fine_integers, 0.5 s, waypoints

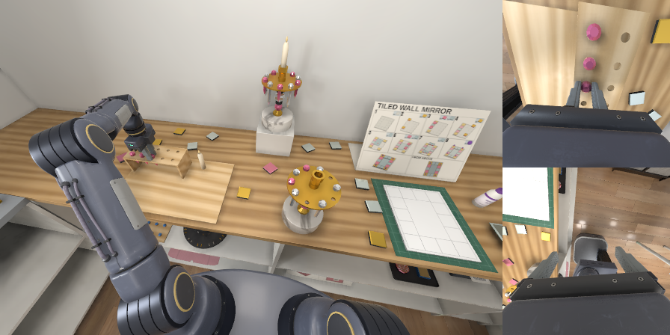R 118 -483 1193, 0 0 -100, -98 -21 0, 110. L 523 499 963, 0 0 -100, 100 0 0, 20. Base. Head 8 49. Camera 49 11 1504, 65 9 -75, 14 -99 0
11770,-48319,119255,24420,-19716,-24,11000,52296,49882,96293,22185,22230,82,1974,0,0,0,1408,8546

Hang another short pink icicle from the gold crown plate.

11782,-48304,119260,24425,-19720,-10,11000,52219,49706,101987,22268,22134,75,1387,6,-5,1,1414,8546
